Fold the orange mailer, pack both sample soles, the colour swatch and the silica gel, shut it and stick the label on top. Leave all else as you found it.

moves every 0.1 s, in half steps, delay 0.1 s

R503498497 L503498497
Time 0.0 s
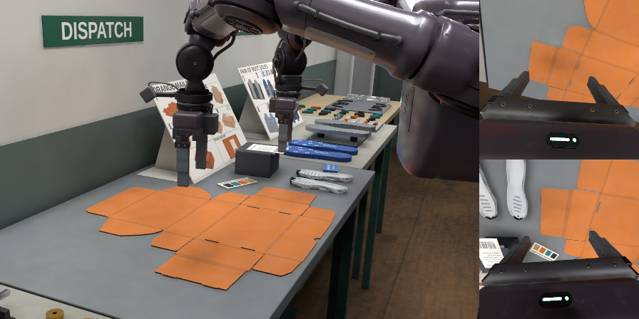C515 R532580593500600500481500402110e601484602 L480574499500600500519500598110e506489431

R503494497 L503494497
R503484500e496484499 L501486498e501488506
R503472500e494470501 L501474498e501476506
R503460497e493460499 L503462497e501464506
R503452497e496456499 L503452497e502460504
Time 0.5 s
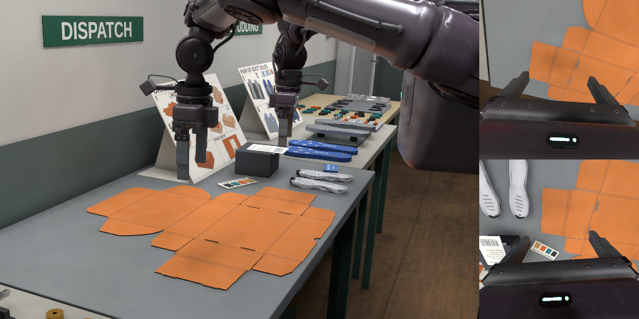C515 R532574593500600500481500402110e601479602 L480568499500600500519500598110e506484432

R504448498e497456497 L503448497e502458504
R504454498e496458499 L503456497e501462506
R504458498e493458499 L503460497e501464506
R501460498e493458499 L501460498e501462506
R501458498e493458499 L503460497e501462506
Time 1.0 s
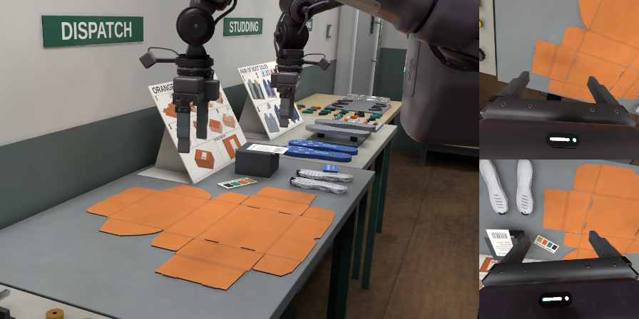C515 R532562593500600500481500402110e602467601 L480556500500600500519500598110e507472432

R503458497e496458499 L503458497e501462506
R505460497e494460501 L503462497e501464506
R504458498e494458501 L503460497e501462506
R503458497e493456499 L503460497e501462506
R503460497e493458499 L503460497e501464506
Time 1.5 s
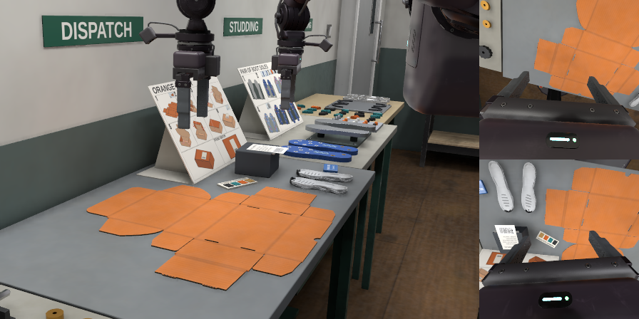C515 R532551593500600500481500402110e602456601 L480545500500600500519500598110e507461431

R504460498e493460499 L503460497e501464506
R504460498e494460501 L503460497e501464506
R503464497e493460499 L503464497e501464506
R503472497e490464500 L503474497e498470506
R504484498e492476501 L503484497e498484506
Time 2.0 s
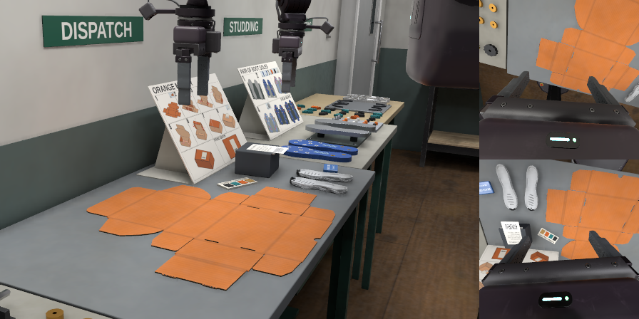C515 R532541593500600500481500402110e601446602 L480535499500600500519500598110e506451431

Le499496507
hold
hold
hold
R503496497 L503498497
L501500496
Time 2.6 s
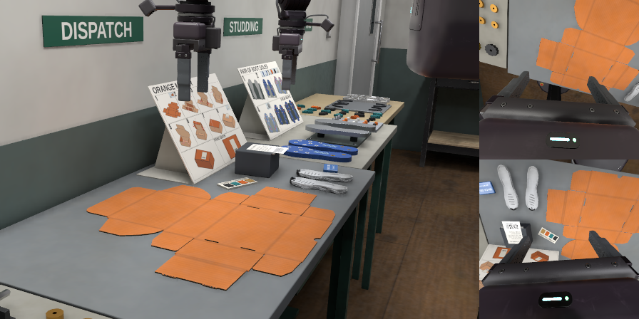C515 R532541593500600500481500402110e601445602 L480534500500600500519500598110e506450432

L502506491501500498500
L504514485504502498500
L505526478507504495500e489530473
L508536468508504493500e485548462
L508546458509504492500e486554450
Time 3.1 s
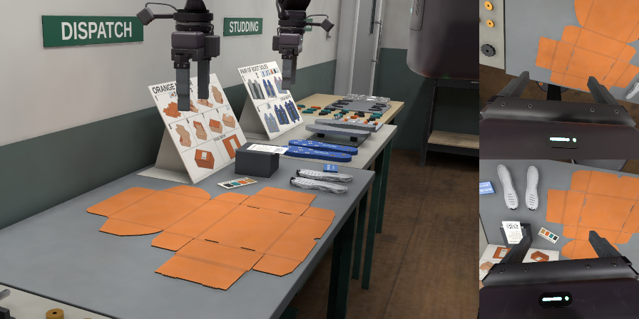C515 R532541593500600500481500402110e601445602 L481540495504600504521496598110e504456424

L511554452510504490500e491556441
L513560446512502492500e496568429
L515564437512502494500e502574422
L516566426511500496500e514574416
L521568417510498498500e525572412
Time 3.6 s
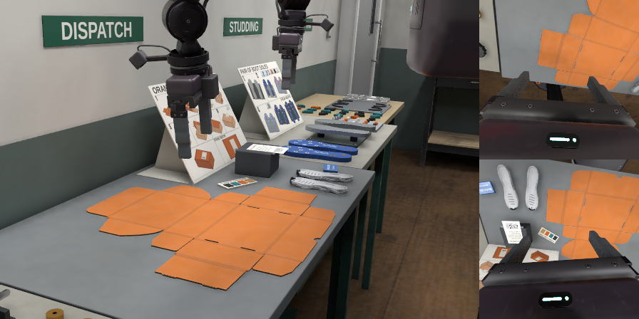C515 R532541593500600500481500402110e601445602 L484558480510598514523484596110e505475403

L523566408507498501500e537564407
L525562402504498501500e547556407
L528558399500496503500e554548415
L530554396498496506500e560538420
L532544397495496506500e562526427
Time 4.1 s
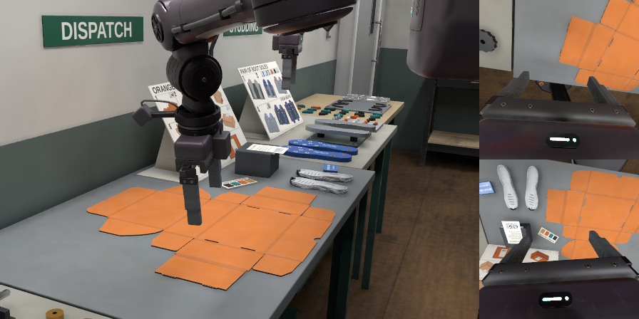C515 R532541593500600500481500402110e601445602 L491575453508598517520482596110e519489377

L532536400492496507500e559516437
L532530407491498505500e553506448
L529522420491500505500e547502458
L523514434492500504500e539500467
L519510448493500502500e529498477
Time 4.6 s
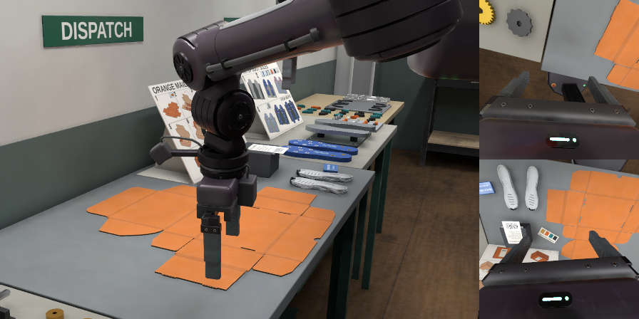C515 R532541593500600500481500402110e601445602 L499583429503600509520490598110e534491363

L512504466495500503500e517498488
L507500482
hold
L503500500
hold
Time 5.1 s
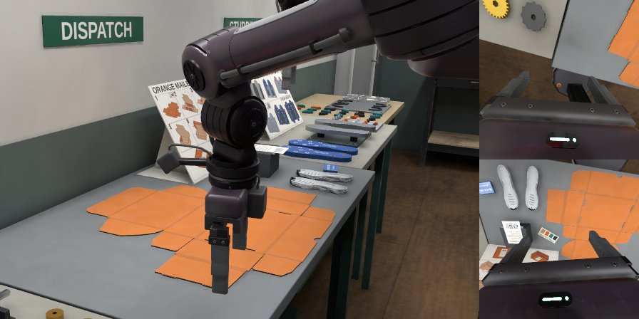C515 R532541593500600500481500402110e601445602 L500583425501600507520493598110e537490360

hold
hold
hold
L504498498
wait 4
R504500501500498500500
R506502502500494500500
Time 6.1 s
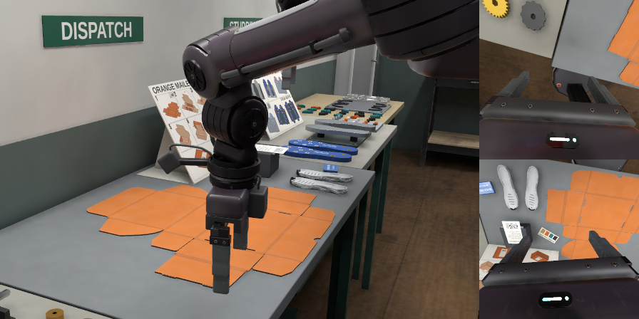C515 R532541593500600500481500402110e601445602 L501583424501600507520493598110e537490360

R507504503500490503500
R511506506500486503500
R514510509499480502500e507514503
R515514510499476502500e511522506
R515518510499472502500e515522507
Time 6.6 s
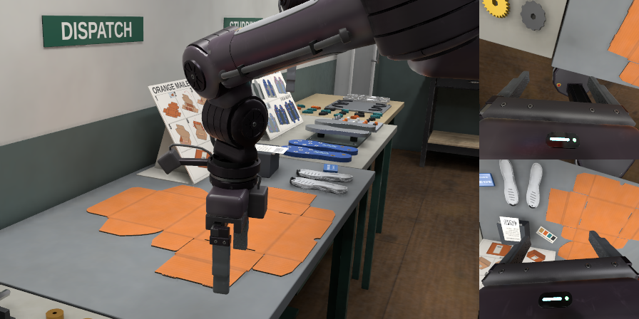C515 R534543595499600499495499400110e605449603 L501583424501600507520493598110e537490360

R515522507499466502500e511522506
R516526503497462503500e513526506
R517528501497458503500e515532507
R515532497499454504500e512540507
R515536491499450504500e512544507
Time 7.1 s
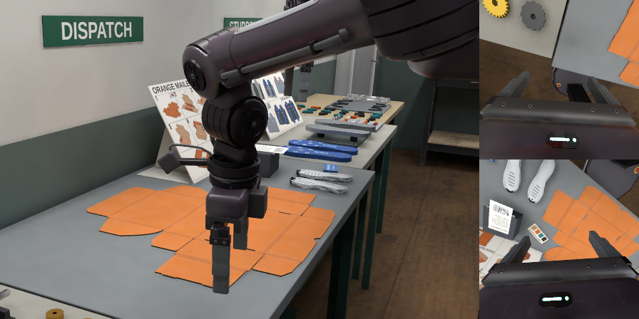C515 R537550596497600496531497405110e609457604 L501583424501600507520493598110e537490360

R513538484497444503500e505546507
R509540479496440505500e503548505
R506542474498438506500e503552505
R500540469498434506500e495556506
R499540463498430506500e489552504
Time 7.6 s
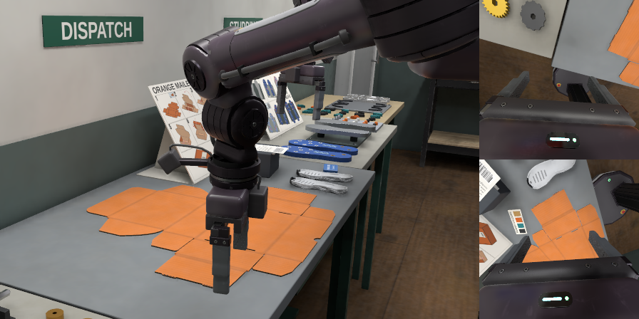C515 R539562591496600491577497436110e610469606 L501583425501600507520493598110e537490360

R496542458499428507500e486554504
R491538454498426509500e480552502
R488534454498424509500e474546500
R487532453501424508500e470542499
R487530453501426508500e468540498 L501498498
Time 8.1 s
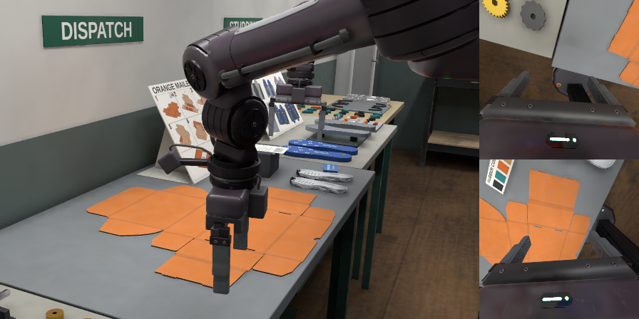C515 R536573579497599487600503503110e605481606 L501583425501600507520493598110e537490360

R485526455501428508500e464534497
R487522456504428508500e464528497
R486518460504432508500e465526495
R486514463504436508500e464522494
R488512467505440507500e465516495
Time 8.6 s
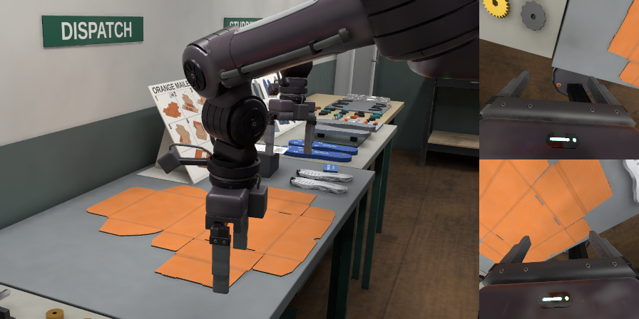C515 R532580568499599488575509565110e595488605 L501583424501600507520493598110e537490360

R488510470505444507500e465512495
R489508476503450505500e469514493
R492506481505456504500e474512494
R495506483505462504500e475506495
R493502487503470503500e477502497
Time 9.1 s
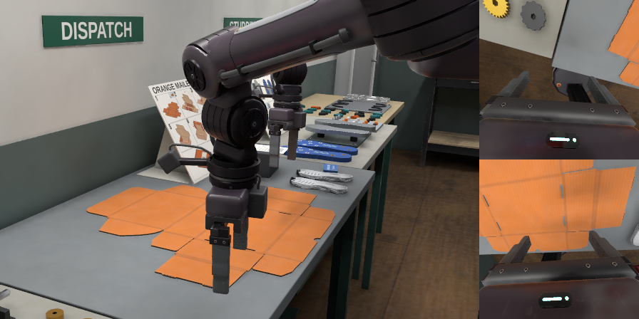C515 R528583561499600492534508594110e588491603 L501583424501600507520493598110e537490360

R496500489502478501500
R498500493502486501500
R501502496502494501500
R503500500
hold
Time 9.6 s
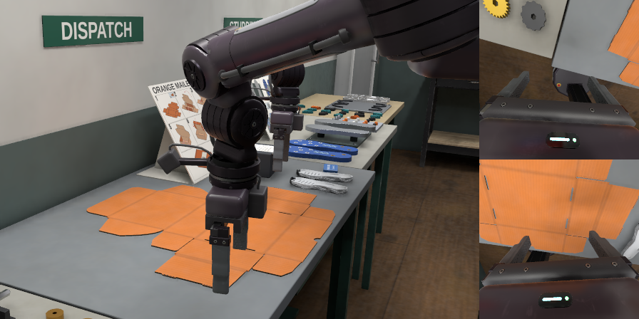C515 R527583559499600493520507598110e586491603 L501583424501600507520493598110e537490360

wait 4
R503498500
hold
hold
hold
B504494493
B512483479
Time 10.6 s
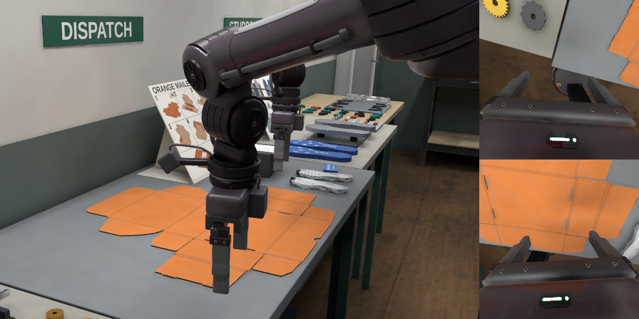C515 R528583559499600493520507598110e587491604 L501583425501600507520493598110e536490362

B520470463
B525461453
B527457449
B526461453
B520470463
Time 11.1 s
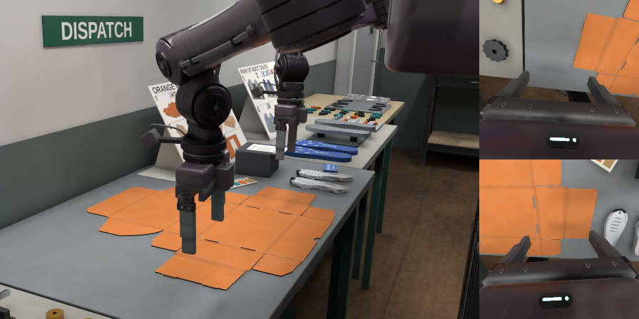C515 R534584593498600493535507593110e601491628 L486583464503600507535493593110e510491398

B511483479
hold
hold
hold
hold
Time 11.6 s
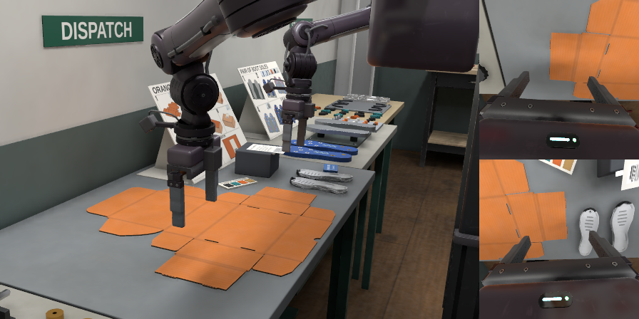C515 R539583600497600494540506591110e605491632 L484583474503600507540493591110e506490405

hold
hold
hold
hold
hold
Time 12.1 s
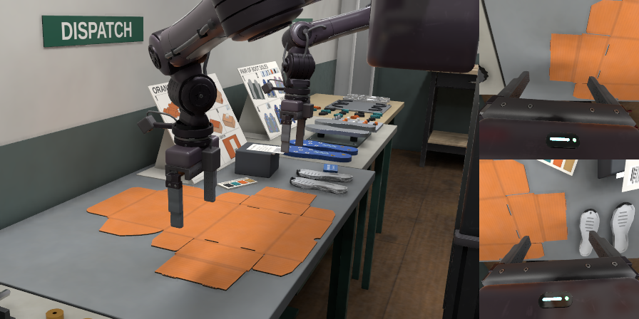C515 R538584602497600494540507591110e605491633 L483583477503600507540493591110e505490406

hold
R464524491500500500460 L484524533500500500460
R427550482500500500460 L466550568500500500460
R412560478500498500460 L457560578500500500460
R412558478 L458558577
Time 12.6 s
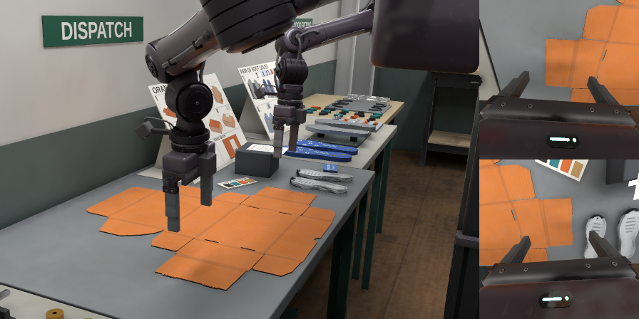C515 R528590599498600494540507591110e591499629 L479590485503600507540493591106e499498417

R418554474 L462556575500498500461
R421552474502500501464 L465554572
R419552476 L465552572500500503500
R424552477 L465552569
R451548484 L478548546
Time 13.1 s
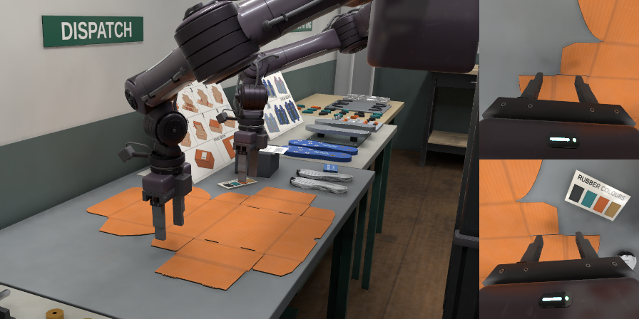C515 R504606592498600494539507592060e569509616 L467607506503600506539493592060e494509442

R483538489 L498538519
R501526493 L507526503
R504516495500500503500 L506516499
L503508500
hold
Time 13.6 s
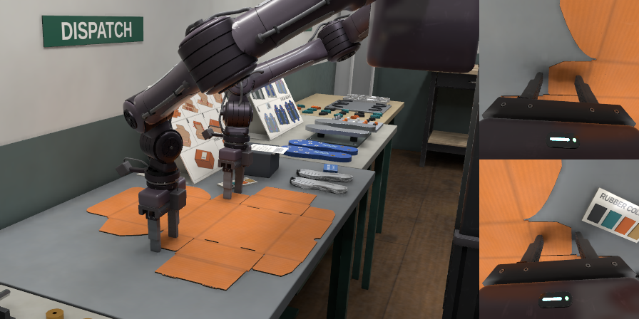C515 R499614590497600494539506592060e566512612 L465614511502600506539494592060e494511448

hold
R502502491 L505504507e497498510
R501500486 L509500515
R499498479 L512500520
R496498476 L514498521
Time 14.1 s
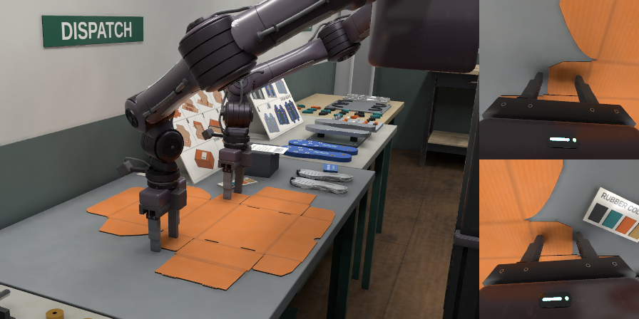C515 R499614589498600495539506592060e565512611 L466614512502600505539495592060e494511449

R497494485 L512496517504502498500
R499490486 L510490513
R496482486496500502500 L509482515
R497472485 L510472516
R495466481 L510466519
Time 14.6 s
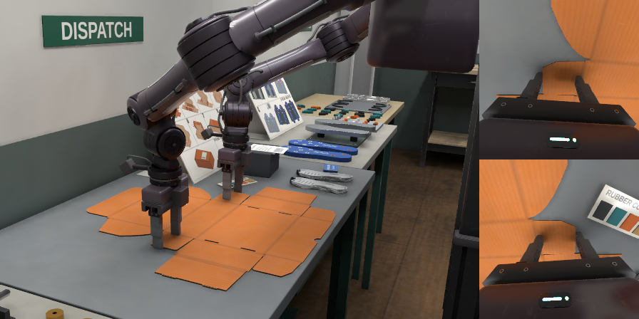C515 R499612588498600495540505592061e565511612 L466612513502600504540495592061e493510449

R492462475 L512462523
R488458470 L514458530
R486458463495500503483 L518456535507500498483
R484460459492500504500 L521460540510500498500
R483466458488500506475 L523466542512502494475
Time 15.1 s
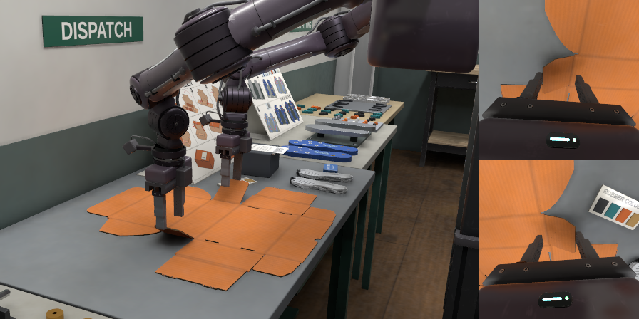C515 R497601584498600495540505591061e564508613 L468601518502600505539495592061e492507449

R481476454481498508500 L523476547518502491500
R477490443476498511484 L525488551524500489470
R477512443473500511500 L527510555530500486500
R481528451470500512494 L523530545530500486489e512522492
R487544469473500511500 L516546531527500489500
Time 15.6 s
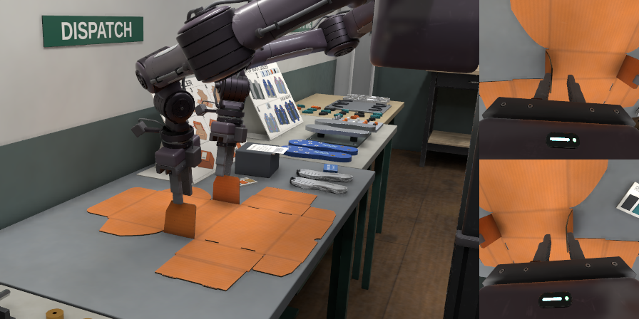C515 R491596570490597477538525589024e565511612 L474596531510597524539474589024e493509449

R494552482478500511500 L510554516522500492500
R497540485484500510500 L510538513518500494500
R503536493489500507500 L509534502511500496500
R507532501 L504530495507500498500
R511530512 L499532486
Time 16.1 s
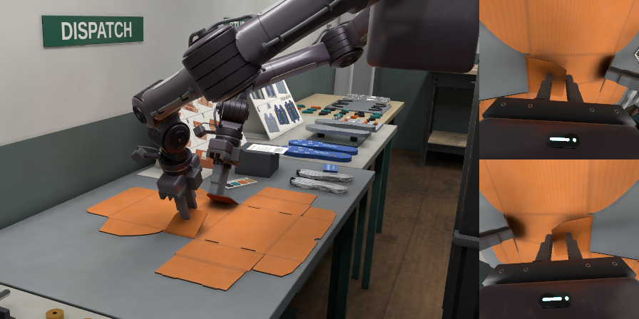C515 R489607565483590461535543583025e568516610 L476607536517591539536457583025e497515448

R506520512 L497522487
R502510504 L499510494
R502506501 L499508494
R502502501501500498516 L500504497497500500516
R498482493505500497500 L503482503493500502500
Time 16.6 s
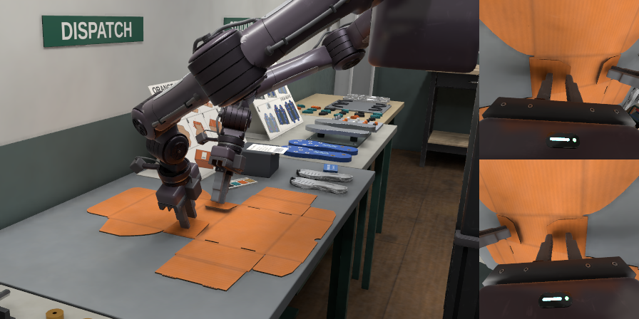C515 R490611567483590461536543583024e568517609 L476611534517590540536457583024e497516449

R496456486512500494536 L505458509488500506536
R498434490519500492500 L505436507480500509500
R508434506527500489500 L502434491474500513500
R522460536531500487500 L489458460470500514500e478466518
R541488554530500486500 L486488432469500513500
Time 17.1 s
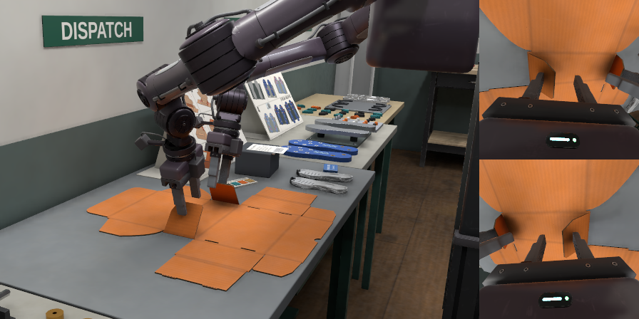C515 R490598568490597478538525589060e563511611 L475599534509597523539475589060e493509450

R574502524519500490500 L531502430478500508500
R601502477508500496500 L586502441
R619502455504500498500 L613502443496500502500
R620502451504500498500 L616500442
R617504451504500498500 L614502446497500500500e518506453
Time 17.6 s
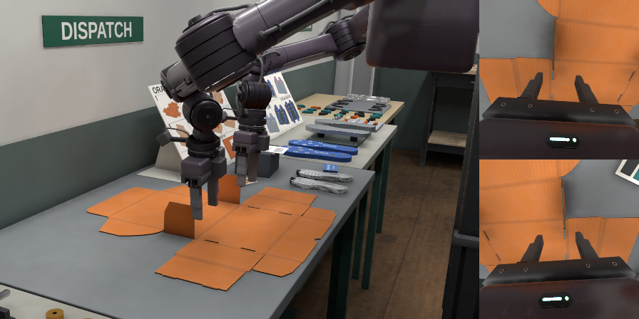C515 R515599567496599491540510591060e576512618 L492599516504599510540490591060e497511436

R613504453 L610504447496500502500e519506461
R612504457501500498500 L608506446e525510463
R610508463503500497500 L604510442497500500500e524510461
R594526492 L569526437e525500453
R571544524 L528544430
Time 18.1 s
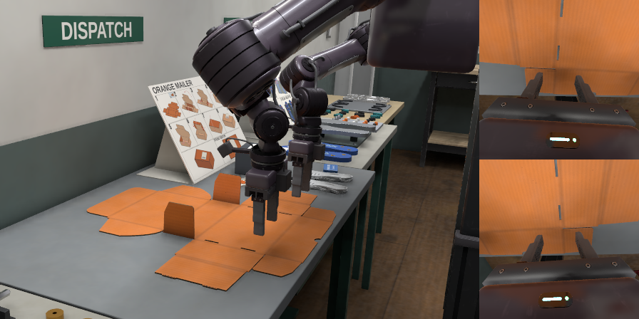C515 R545601556497600493540507591060e591514621 L522601501503600507540492591060e503512424

R552554547 L500554430
R540554553 L488554436
R520540532 L491540464500500500500
R503524505 L499524494
R495510483 L509510515
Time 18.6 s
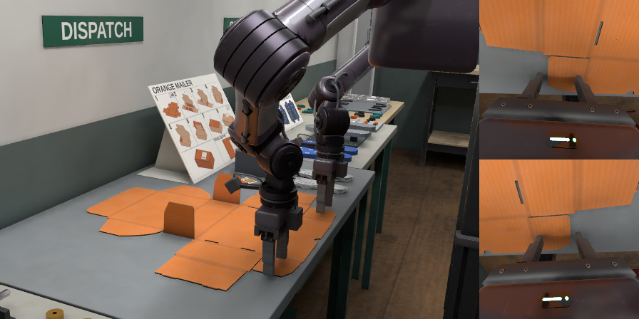C515 R556613566497600493540507591060e601511624 L522614487503600507540493591060e508510415

R492502475e476514491 L512500523
R494500479 L510500519
L506500512
hold
hold
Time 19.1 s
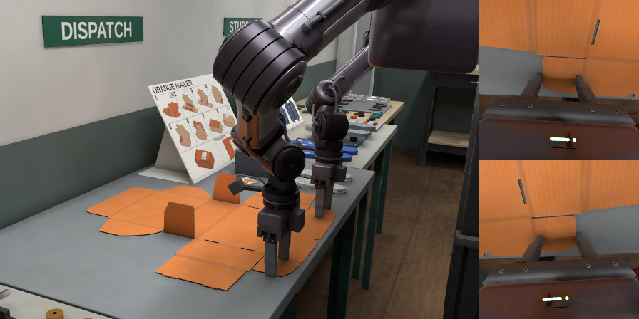C515 R555614564498600495540505592061e598513623 L523614489502600505540495592061e508512417

R494494488 L506496512
R496490486 L506492512
R494482485 L506482512
R494474485 L507474513
R492468481 L509468518
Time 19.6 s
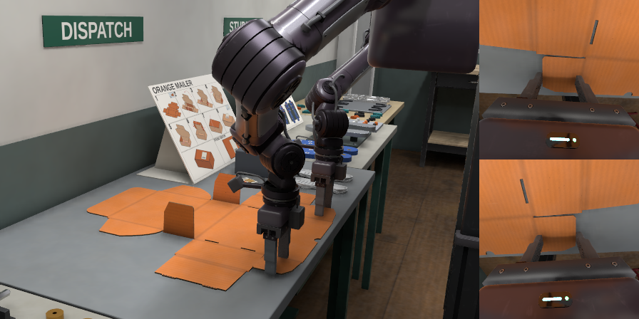C515 R555611564498600495540505592061e598512624 L523612489502600504540495592061e507511417

R490462477 L511462522
R488458470 L514458530
R485458465495500503483 L518458535507500498483e486498520
R483460461492500504500 L518460541508500496500
R481464456488500506475 L522464543512500494475
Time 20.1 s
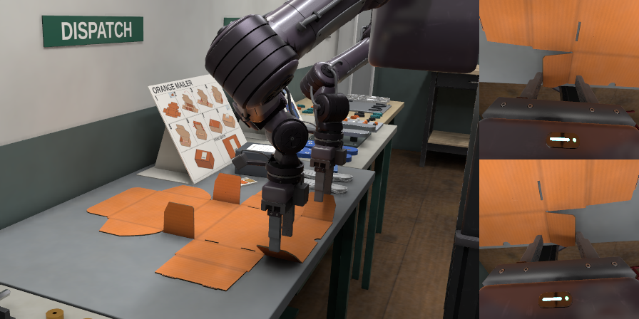C515 R552599557498600494540507591061e594512623 L525600495503600506540494592061e504511421

R479474452482500509500 L524474550519500492500
R477486445477500512470 L527488555524500489473
R477510443471498513500 L529512557530502486500
R479528450469498513494 L523528547530502486494
R487544466473500511500 L514546530527500489500
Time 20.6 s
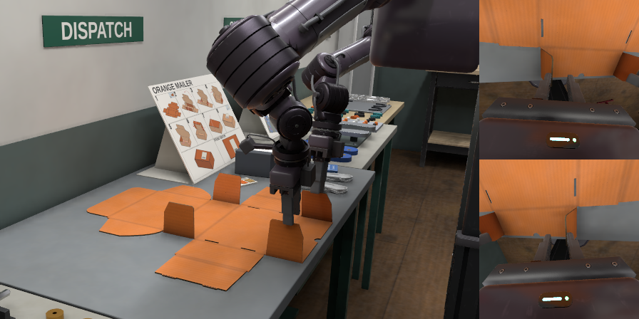C515 R547597544489596474538528588024e597512623 L531597508511596526539472588024e506511418

R492552481477502510500 L510552519523498490500
R496542486482500509500 L508542512518500494500
R501540496489500507500 L505538504512500494500
R505534504 L501534496
R507530513 L496530486
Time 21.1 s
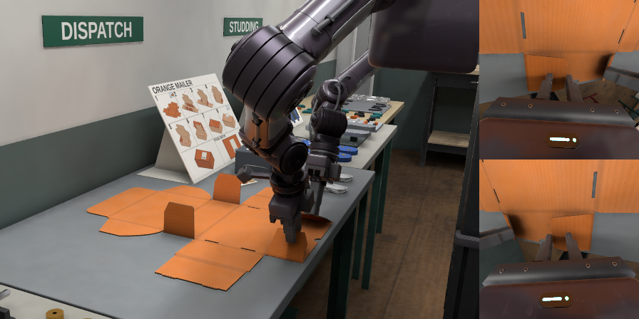C515 R546609542483591461536542583024e602514622 L532609511517591539536458583024e511514415

R505518509 L496520489
R503512505 L498512493
R503508503500500500500
R502502501501500498516 L500504497499500502517
R499482494505500497500 L502484504493500502500e488498511
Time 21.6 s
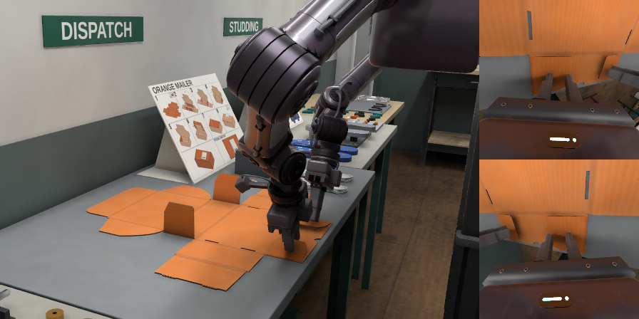C515 R546611543483591461536543583024e602514622 L532611510517590539536457583023e512514415

R497458487512500494536 L507458511488500506537e480498522
R499438489520500491500 L507438508480500509500e474500533
R506436505527500489500 L499436492473500511500e470500543
R517460542533500488500 L480460458467500515500e474496535
R518488574535500485500 L458490435466500516500e479494526
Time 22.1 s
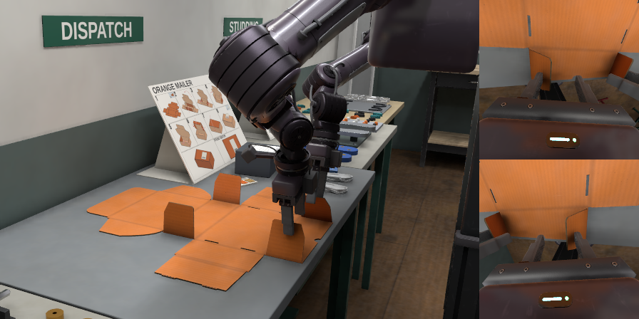C515 R547598546491598481539521590060e594514621 L530598507509598519539479590060e505513422

R468506580526500487500 L420506468476500511500e475494534
R419514578513500493500 L388514507487500507500e473492540
R432522594 L386522488493500502500
R473528612503500500500 L399530446
R504532619 L415534418
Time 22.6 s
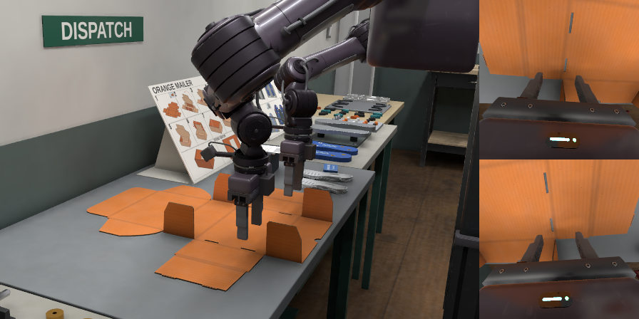C515 R535604571498600493540507591060e590510623 L503604498504600506540493591060e502509423

R515532618 L422532409
R514534619 L421534407
R509534613 L422534416
R504528568 L451530452
R500522516 L488522490e495504509
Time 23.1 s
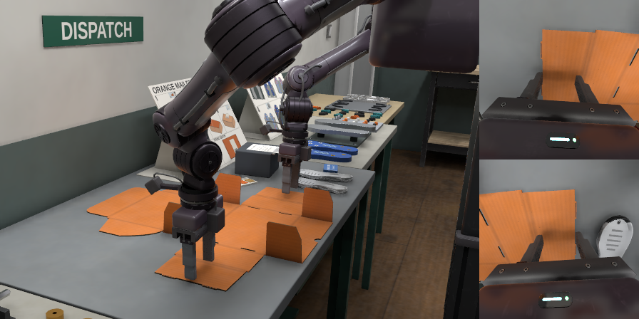C515 R538613600497600493540507591060e599504628 L484613477503600507540492591060e505504413

R495512483 L510510516e492508516
R493502474 L514502524e492510516
R491500472e480506496 L515502525
R492498478e483504496 L514500521
R492494478 L514496521
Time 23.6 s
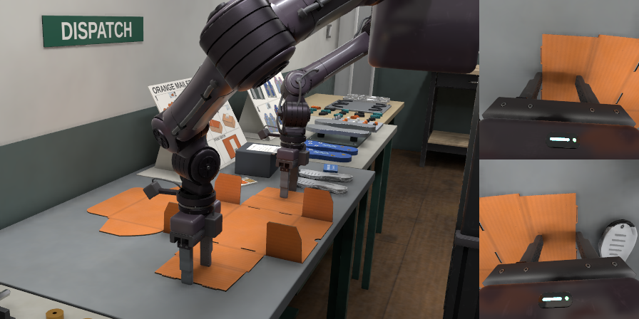C515 R537614597498600496540505591062e597506627 L485614479502600504539495592062e504505416

R492488478 L514488521
R490478477 L512478523
R490470474 L513470526
R490464471 L514466527
R488468470 L516468528
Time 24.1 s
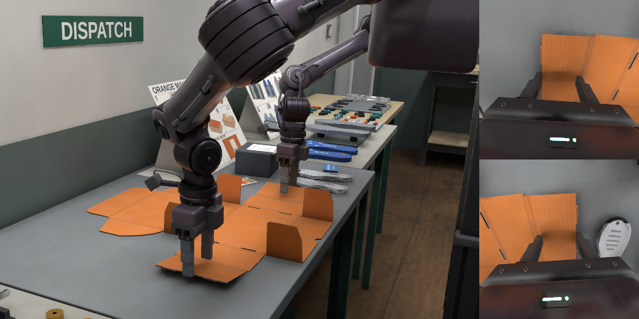C515 R536609597498600497540504591062e597504628 L485609480502600504539496592063e503503415

R494492482 L510492519
R498518496 L505518504
R503528505 L499528494
R505526509 L498524490
R508520509 L498520490503500500500
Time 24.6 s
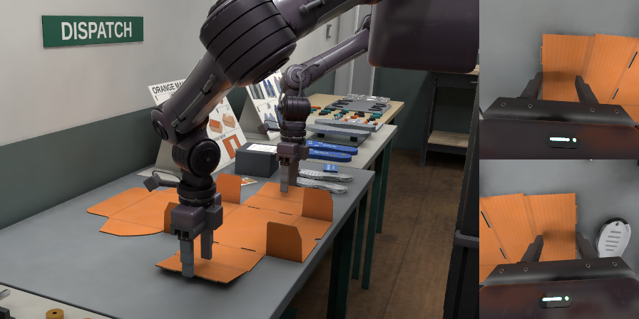C515 R537612598497600494540506592060e598504628 L485612479503600506540493591060e504504414

R508516506 L499518492
R504510501 L501510496
hold
hold
R496500489 L507502508
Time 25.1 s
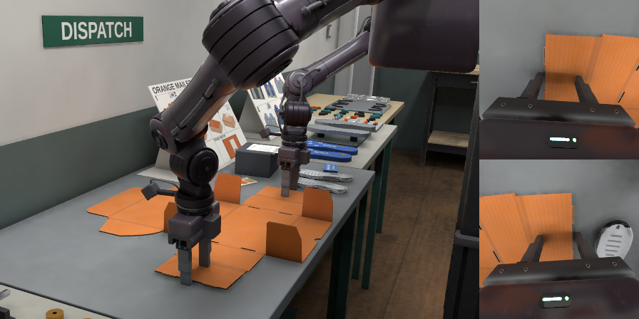C515 R537614599497600494540507591060e598505627 L484614478502600506540493591060e505504414

R491498480 L512500517
R492496478 L514498521
R495492483 L510492519
R494478479493498502500 L512478520508500496500
R490462477489498504500 L512462523512500494500
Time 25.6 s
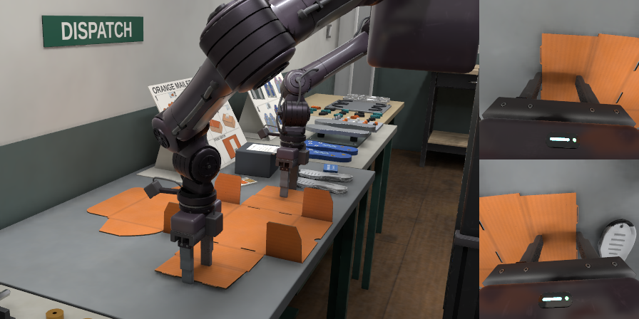C515 R537612597498600495540506591062e598505627 L485613479502600505539494592062e504504415

R487454469487500507500 L516456531514502496500
R483456461487500507500 L520456539515502494500
R481460454487498507500 L522460549516500493500
R479468450484498507460 L524468553516502493460
R483486458485498506460 L522484543512502494460
